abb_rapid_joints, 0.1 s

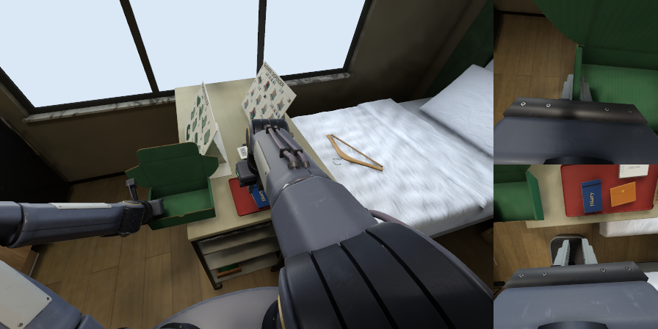R joints -94 39 -92 113 23 59 -11, 384 -117 260, 21 2 -98, 7 -100 0, 24. L joints 25 36 23 124 46 -32 -67, 511 231 80, 64 3 -76, 4 -100 0, 9. Torso joints 534. Base. Head -12 47. Camera 49 -19 728, 67 -14 -73, -21 -98 0
T_ROB_R: MoveAbsJ [-94.1,39.5,-91.8,113.0,23.1,58.6,-10.8], vmax, fine, tool0;
T_ROB_R: g_MoveTo 24.0;
T_ROB_L: MoveAbsJ [24.8,35.5,23.2,123.7,45.8,-31.9,-67.1], vmax, fine, tool0;
T_ROB_L: g_MoveTo 9.0;
Set_torso [534.0];
Set_base [0.0,0.0,0.0];
Set_head [-12.1,47.0];

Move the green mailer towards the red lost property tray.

T_ROB_L: MoveAbsJ [24.9,35.5,23.2,123.7,45.8,-31.7,-67.0], vmax, fine, tool0;
T_ROB_L: g_MoveTo 0.0;
Set_base [-4.8,-42.6,2.2];
